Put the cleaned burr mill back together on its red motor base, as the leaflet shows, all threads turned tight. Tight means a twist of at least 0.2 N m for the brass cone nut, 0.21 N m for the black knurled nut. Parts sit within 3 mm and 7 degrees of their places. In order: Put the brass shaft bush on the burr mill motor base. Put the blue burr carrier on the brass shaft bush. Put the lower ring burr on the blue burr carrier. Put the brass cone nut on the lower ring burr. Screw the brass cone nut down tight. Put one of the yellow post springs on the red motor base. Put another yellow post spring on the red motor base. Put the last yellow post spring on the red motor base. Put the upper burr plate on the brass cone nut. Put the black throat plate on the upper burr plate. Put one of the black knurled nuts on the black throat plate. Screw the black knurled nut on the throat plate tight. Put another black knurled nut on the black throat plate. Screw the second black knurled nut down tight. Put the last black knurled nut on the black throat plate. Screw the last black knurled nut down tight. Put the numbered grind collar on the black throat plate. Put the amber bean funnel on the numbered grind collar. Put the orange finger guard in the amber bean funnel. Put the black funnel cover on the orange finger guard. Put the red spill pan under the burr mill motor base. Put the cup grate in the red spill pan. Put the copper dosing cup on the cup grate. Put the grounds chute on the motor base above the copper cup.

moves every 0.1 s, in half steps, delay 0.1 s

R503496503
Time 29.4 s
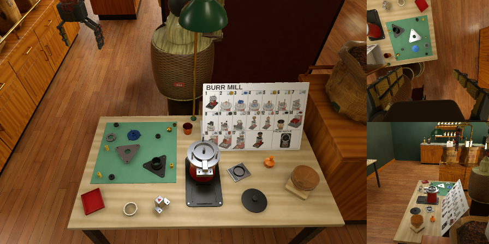C549 R393636479500600500401500510132e467521536

hold
B499498502
B498496504
B497494506
B496491508
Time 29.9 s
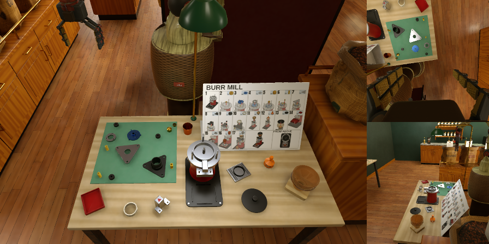C549 R392636479500600500400500510132e467521537

B495489510
B495487511
B494486513
B492484515
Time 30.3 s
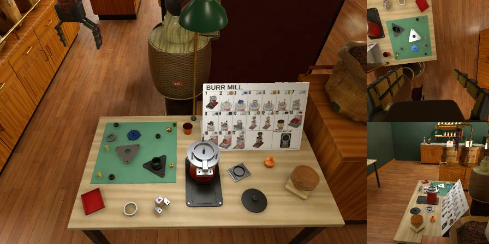C549 R391636479500600500400500507132e463521538

B491481517
B491479519
B491477521
B489475523
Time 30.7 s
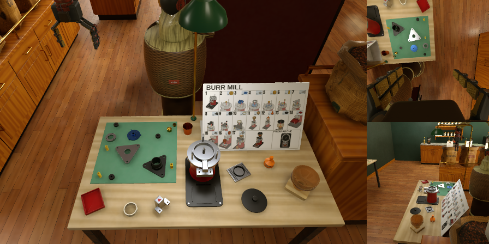C549 R388636478500600500400500502132e457521541

B488474524
B488472526
B487470527
B486468529
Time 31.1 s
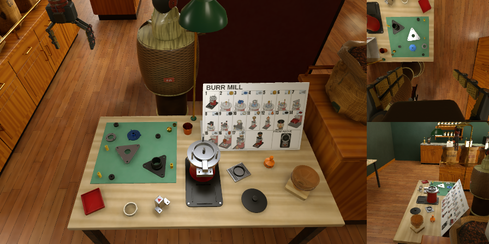C549 R383636476500600500400500495132e448521544

B486466531
B485465532
B484463533
B484462535
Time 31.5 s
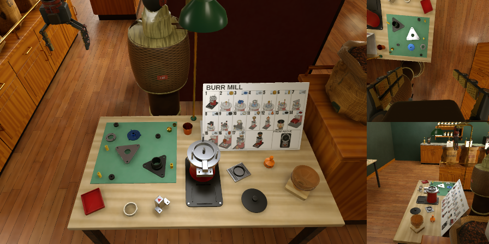C549 R378636474500600500401500486132e437521547

B484460537
B483459538
B482458538
B482456539
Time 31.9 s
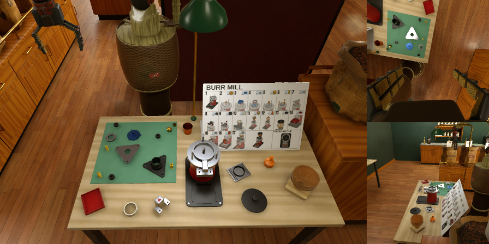C549 R373636471500600500403500477132e423521550

B481455541
B481454542
B480453543
B480452544
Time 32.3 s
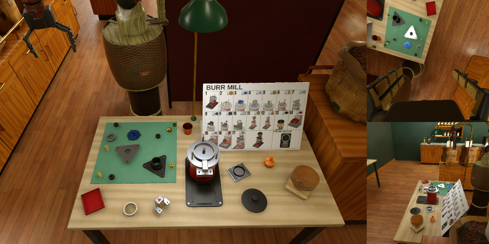C549 R366636466500600500407500464132e407521550

B480451544
B480450545
B479450546
B479449546
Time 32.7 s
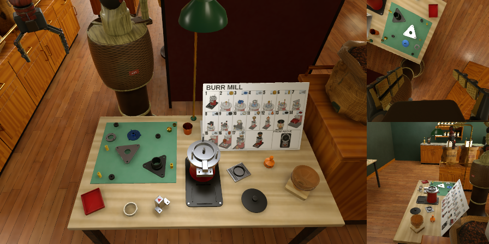C549 R360636460500600500412500452132e389521549

B479448546
B479448547
B479448548
B479448548
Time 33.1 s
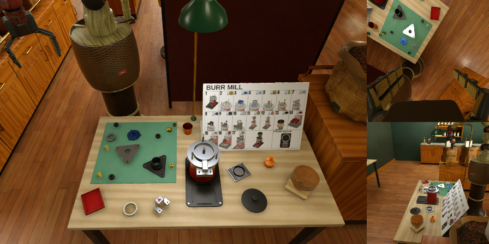C549 R355636453500600500420500441132e371521545

B478447548
B478447548
B478447548
B479448547
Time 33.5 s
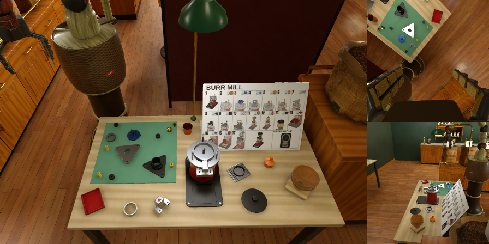C549 R351636446500600500428500431132e354521539

B479448547
B479448547
B479448547
B479448547
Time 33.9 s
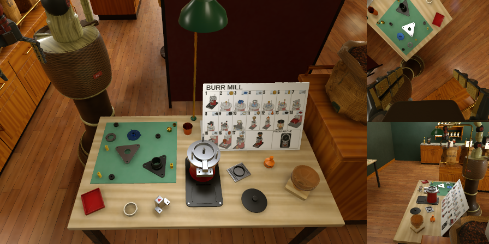C549 R348636438500600500438500422132e337521530

B479449546
B479450546
B479450545
B480451544
